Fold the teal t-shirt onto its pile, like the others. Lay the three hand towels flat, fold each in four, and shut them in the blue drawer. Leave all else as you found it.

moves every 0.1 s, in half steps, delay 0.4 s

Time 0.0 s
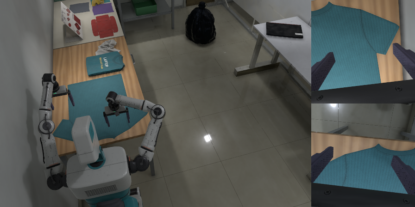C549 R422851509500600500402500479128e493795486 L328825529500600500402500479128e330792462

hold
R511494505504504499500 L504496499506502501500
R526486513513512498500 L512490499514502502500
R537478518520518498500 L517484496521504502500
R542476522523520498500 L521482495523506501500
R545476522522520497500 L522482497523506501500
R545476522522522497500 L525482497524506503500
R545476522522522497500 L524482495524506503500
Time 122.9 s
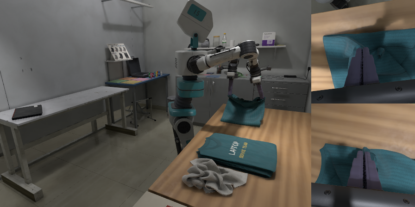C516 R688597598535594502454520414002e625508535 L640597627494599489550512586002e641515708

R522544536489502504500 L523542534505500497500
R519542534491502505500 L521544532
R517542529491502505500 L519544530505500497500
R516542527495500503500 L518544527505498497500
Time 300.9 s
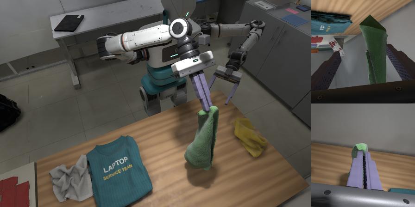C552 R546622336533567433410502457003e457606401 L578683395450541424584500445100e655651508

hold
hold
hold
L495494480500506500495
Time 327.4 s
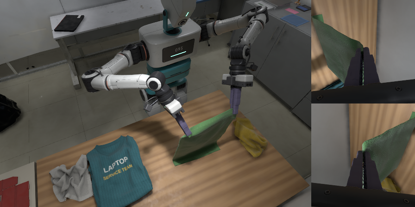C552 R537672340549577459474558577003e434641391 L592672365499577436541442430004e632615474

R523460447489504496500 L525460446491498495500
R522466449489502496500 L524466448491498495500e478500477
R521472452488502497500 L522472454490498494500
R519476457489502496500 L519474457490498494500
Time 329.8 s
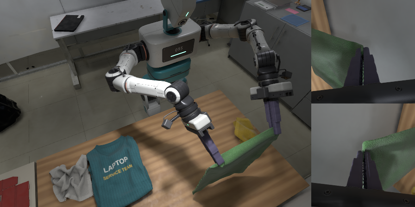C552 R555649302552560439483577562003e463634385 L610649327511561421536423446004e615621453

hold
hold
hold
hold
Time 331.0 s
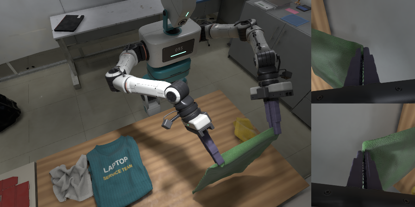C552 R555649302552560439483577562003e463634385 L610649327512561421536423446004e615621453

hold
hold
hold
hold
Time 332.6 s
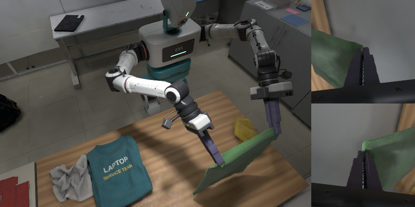C552 R555649302552560439483577562003e463634385 L610649327511561421536423446004e615621453

R493542517507498501500 L493542517506500504500e512498512
R491542522 L491542522506500504500
R490542525505498502500 L487544524504502503500
R487542528508498503500 L487544528506502504500
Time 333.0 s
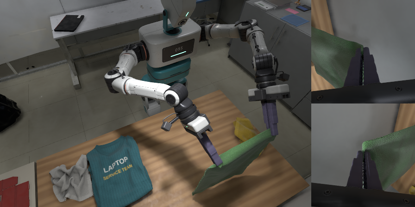C552 R554654303552562441482575563003e462635384 L609654328511562422536425445004e616622453

R485544534510498502500 L485544534509502505500
R482544540510498502500 L482544542507502505500
R478544546510498502500 L478544546507502505500e520492524
R478546551509498505500 L476544552509502505500
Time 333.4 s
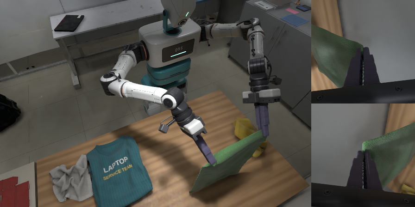C552 R552663308552565444480572566003e456639384 L607663333509565424538427442004e620622456

R476550552509498505500 L476548552509502505500
R476552552511498504500e463508511 L476552552510502506500
R477552553511498504500 L477552553510502506500
R476554556511498504500 L476554556509502505500
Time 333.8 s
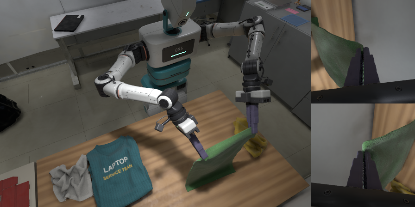C552 R547674319551570450478567571003e447643386 L602674344505570429540433437004e626621462

R474558557511498504500 L474556557509502505500e514500515
R472558558511496504500 L472558558510502506500e513502514
R473558560511496504500 L472558558510502506500e514508511
R473560560512498503500 L473560560512502506500e513510509
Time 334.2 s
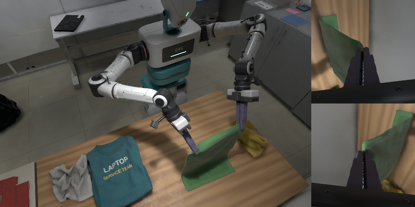C552 R542685330550574455476561575003e439646388 L597686356501574433541439433004e630622466

R473560560511498504500 L472560560510502506500e511508508
R472560560511498504500 L472560560509502505500
R472560562511498504500 L472560562509502505500
R472560562511498504500 L472562562509502505500
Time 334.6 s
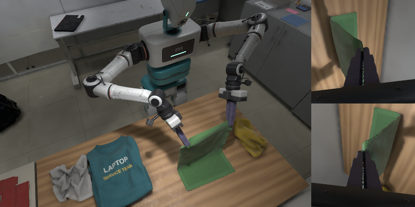C552 R537697342549578461473556579003e433649391 L591697367498578438543444429004e633622468

R472560562511498504500 L471564563512502506500
R471562565511498504500 L471562563512504506500
R471562563511498504500 L471560563509502505500e506522495
R472560562511498504500 L471558563509502505500e506522495
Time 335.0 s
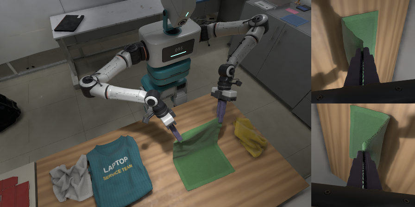C552 R531710355548582468471549582003e426653394 L585710380494582443544450425004e635625470

R472558562511498504500 L471556563509502505500e508528494
R472556560509498505500 L472556562509502505500e508534494
R472554560509498505500 L473556560509502505500e507536492
R472554562509498505500 L473556560509502505500e507540492
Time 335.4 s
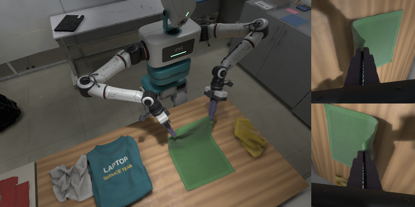C552 R524723369546585475469542585003e420657399 L578724394490585449544457421004e637630470

R472554560511498504500 L472554560509502505500e507542492
R472552558511498504500 L473552560509502505500e505542493
R474548557508498503500 L474548557509502505500e504544494
R476542556508498503500 L473542555509502505500e501538493
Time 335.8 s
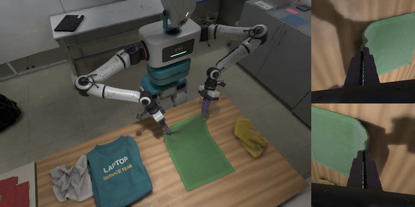C552 R518736383544588481467536587003e416660403 L572736408486588454544464418004e639637468

R477536553509498505500 L476538552506502504500e499538494
R477534549509498505500 L477534549506502504500e500534496
R480530545508498503500 L481530547508502503500
R481526543506498504500 L482524544508500503500
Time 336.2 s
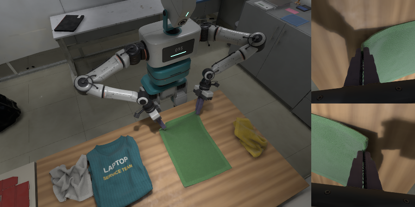C552 R512747395542590487465529589003e413662406 L566747420483590460544471415004e640647466

R481522543506498504500e497498504 L480522541506500504500
R482520540508500503500 L481520538506502504500
R484516532508500503500 L485516534506502504500
R490512520 L493510521
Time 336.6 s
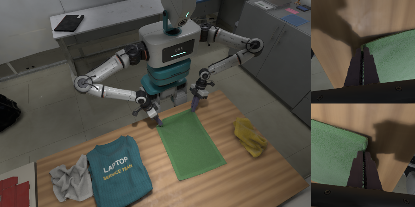C552 R507754406540591493463523590003e411664409 L562754431480592465544476413004e640655465

R497504508
hold
hold
hold
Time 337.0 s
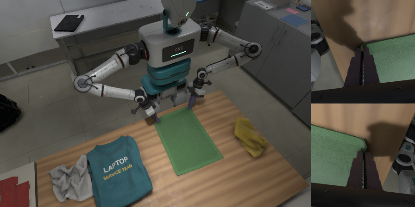C552 R504758414539592497462519591003e410664410 L558758439478592469544481412004e640660465

R500500500501500502513 L498498501503500501513
R498500501503498501530 L498498501504502503530
R499500503503498501500 L500496500504502503500
R498498501503500501540 L501496502503500501540
R500494500504500503522 L500494500503500501530
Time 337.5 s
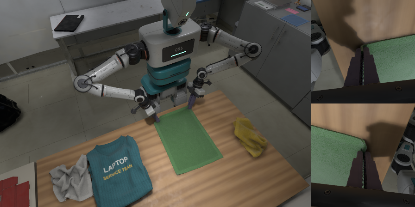C552 R504758414538592498462518591003e409664410 L558758439477592469544482412004e640661465

R497492499504500503508 L501490502505502502514
R496482495505498506500e500498500 L506482499509502500500e502474504
R493470490507498510505e505488491 L513472498513502498505e504466505
R492460484509498514500e509484487 L516460497516502497500e500448504
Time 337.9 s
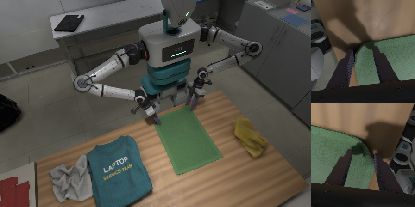C552 R503757414537593500461516591050e409664410 L558757439476593472544484411050e640659465

R496452478507498514500e512486483 L518450491516502497500
R499448474504498513500e517488481 L520446481513500494500
R505446464499500512500e520486477 L522446472509500491500
R511442455499500512500e529480468 L524444462509500491500
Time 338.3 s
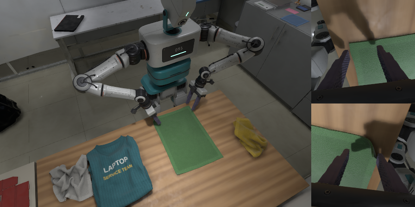C552 R502752413532595504460510591060e410663409 L560752439476595479543491410060e641654466

R516440446499500512500 L528442453507500492500
R520442441499500512500 L532442447507500492500
R521444439497500512500 L534444446509500491500
R522450440497500512500 L532450447508500489500
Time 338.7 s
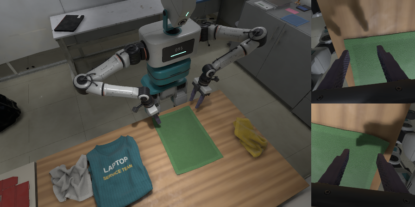C552 R503739405521597506458503591060e415658404 L565739433482598488542497409060e638637467

R522458445499500512500 L528456448506500490500
R521464447498500510500 L527462451506500490500
R520470450495500509500 L527470454505500491500
R519474453495500507500 L523474456503500492500e478488482
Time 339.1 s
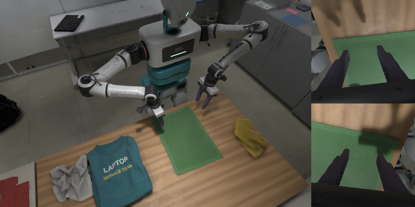C552 R507728393513599505458501591060e422655397 L571728423487599494542500409060e637632467

R520476455495500507500 L520476455503500492500e474488479
R521480456495500509500 L520480455503500492500e473494477
R518484460495500509500e541480484 L518486460503500492500
R510492475 L511492477
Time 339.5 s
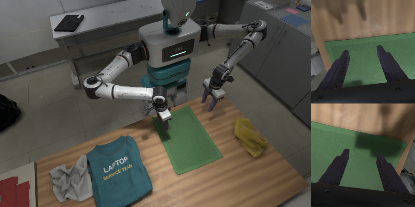C552 R511720382506600504458499591060e432651391 L577720412494600498541501409060e633630464

L503498492
L500500500499500498500
hold
hold
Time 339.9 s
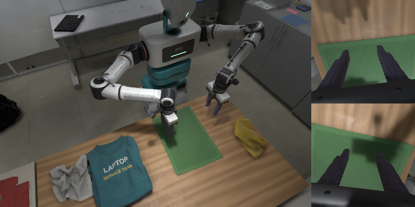C552 R516716373500600501458499591060e441648387 L581716403499600501541501409060e628628459

hold
hold
R500502500
hold
hold
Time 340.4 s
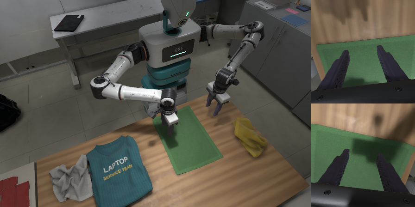C552 R516716373500600500458500591060e442647387 L581716403500600501541501409060e627628459

hold
R500506500500484500500 L496508497
R498512501500470500500 L493514495
R497514499500464500500 L492516493
R497514499498464501500 L492514493
R498514501500464500500 L492514493
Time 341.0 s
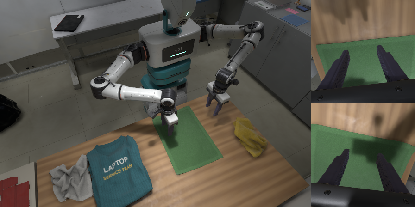C552 R516716373500600500457500590060e442647387 L581716403500600501541500409060e627628458

R497514504500464500497 L493514495500500500497
R498514501500464500500 L493514495500502500500
R498514501500464500500 L493514495
R498514501500464500500 L495514494
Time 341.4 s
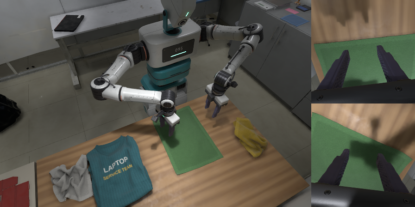C552 R515719373500600500437500577060e442649387 L580719402500600501541501409060e625629457

R496514502499464498500 L495514494
R498514501499464498500 L493516495
R498512501500464500500 L494516496
R498514501500464500500 L496514495
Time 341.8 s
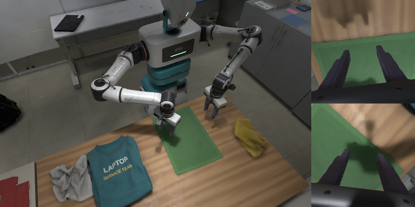C552 R515722373500600500418500557057e441650387 L578722400500600501541501409057e624631455

R498514501500464500500 L496514495
R498514501500464500500e500500500 L496514495498502501500
R500514500500464500500e502498499 L496514495
R500514500500464500500 L496516497
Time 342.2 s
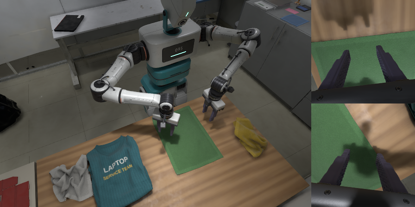C552 R514725373500600500405500532057e440652387 L577725399500600501541501409057e623634453

R498514501500464500500 L496516497
R498514501500464500500 L496514497
R500514500500464500497 L497514499500500500497
R500514500500464500500 L499514498
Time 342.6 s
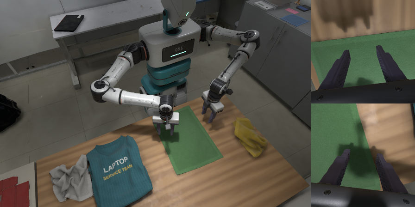C552 R514728373500600500400500504057e440653387 L576728398500600500540500408057e622635452

R500514500500464500500 L499514498499502498500
R500514500500464500500 L500514500
R500514500500466500500 L501514502e496502497
R500514500499466498500 L500514500e496502497
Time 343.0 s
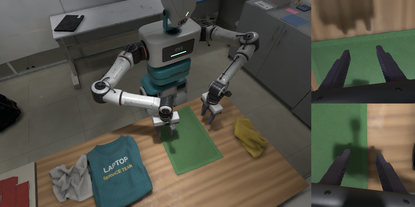C552 R514731374500600500403500477057e440654387 L575732398500600500540500408057e622637450

R500514500499464498500 L500514500e499506498
R500512500500464500500 L500514500e499506498
R500512500500464500500 L500512500500502500500
R500512500500464500500 L500512500
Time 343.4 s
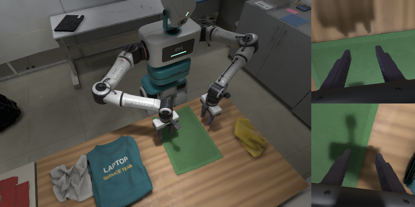C552 R514735374500600500413500451054e441656387 L575735398500600500539500408054e621638450

R500514500500466500500 L500512500
R500514500500466500500e504498498 L500512500
R500512500500464500500 L500514500
R500512500500464500500 L500514500
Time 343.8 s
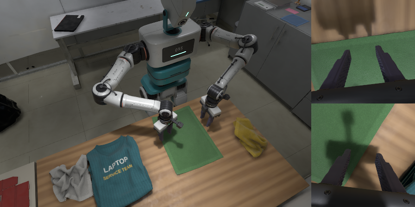C552 R514737374501600500429500429054e441657387 L575738398500600500539500408054e620640449

R500514500500464500500 L500514500500502500500
R500514500500464500500 L500514500
R500514500500466500500 L500514500
R500516500500466500500 L500514500
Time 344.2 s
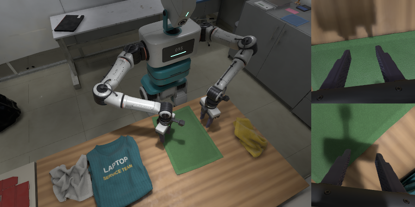C552 R514740373500600500451500413054e441657386 L575741398500600500538500408054e620641448

R500516500500464500497 L500514500500500500497
R500516500500464500500 L500516500
R500518500500464500500 L500518500501502502500
R500518500500464500500 L500518500
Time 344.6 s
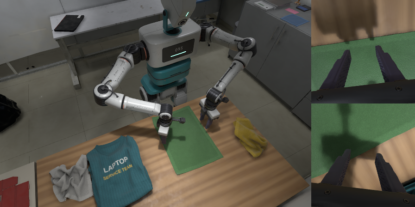C552 R514744373500600500480500402054e442659386 L575744398501600500537500407054e620644448

R500518500500466500500 L500520500
R500522500500472500500 L500524500
R500526500500476500500 L500526500e493508495
R500528500500476500500 L500526500
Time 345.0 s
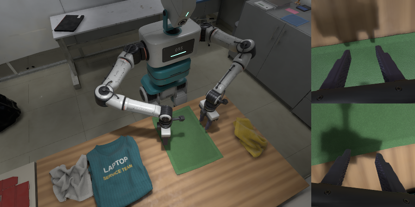C552 R514747374500600501504501400054e442660386 L575747398500600500537500407054e620646447

R500528500500478500500e504502498 L500526500
R500518500 L500518500
hold
R500498500499500498500
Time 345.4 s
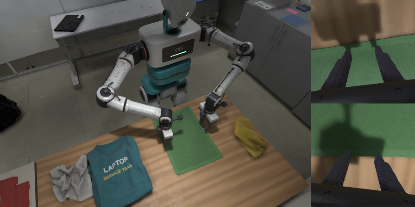C552 R514752374500600501526501404051e443662386 L575752398500600500537500407051e619648446

hold
R500500500500500500500 L500500500
hold
R501506502 L500506500
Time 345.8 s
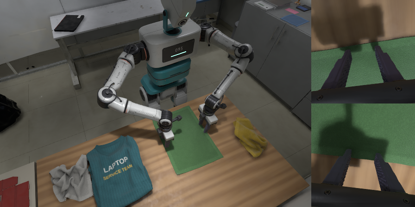C552 R514756373500600501536501407051e444663385 L575756398500600500537500407051e618650446

R501512502 L500512500499500498500
R503516501 L500514500
R503514501498500501500 L503514501
R500514500 L503514501
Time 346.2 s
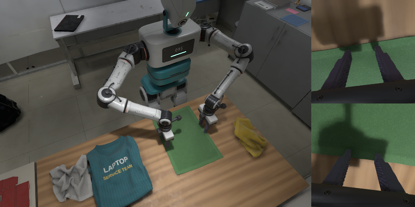C552 R514756373500600500536500407051e444663386 L575756398500600500537500407051e618650446

R500514500 L500512500
L500508500
hold
L500502500
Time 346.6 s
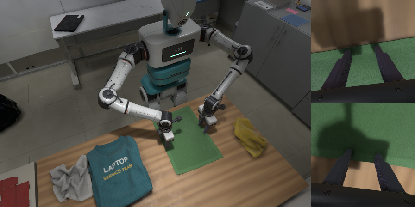C552 R514759374500600500536500407051e445664385 L575759398501600500536500407051e618653445

hold
R500502500500500500493 L500502500500500500492
hold
R502502499 L501502497
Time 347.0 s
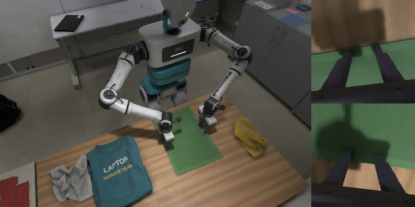C552 R514760374500600500536500407051e445665385 L575760398500600500537500407051e618653445

R502502499500500500504
hold
L500502500
R500502500500500500495 L500502500500500500496
hold
R501502497 L501502497
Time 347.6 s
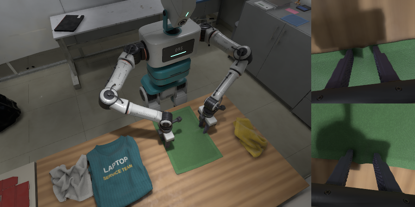C552 R514760374500600500536500407044e446665385 L576760397500600500537500407044e618653445

hold
hold
R500502500500500500494 L500502500500500500494
hold
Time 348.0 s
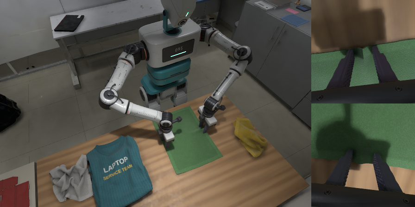C552 R514760374500600499536500407045e446665385 L576760397500600500537500407040e618653445

R500502500500500500494 L502502499500502500494
R501502497 L501502497
L501502497500500500500
hold
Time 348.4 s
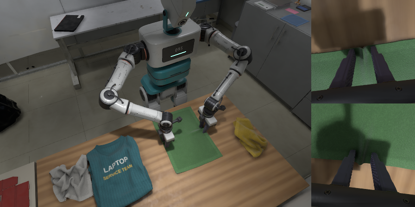C552 R515760373500600500536500407034e446665385 L576760397500600500537500407034e618653445

R499502498500498500495 L500502500500500500495
L501502497
R501502497
hold
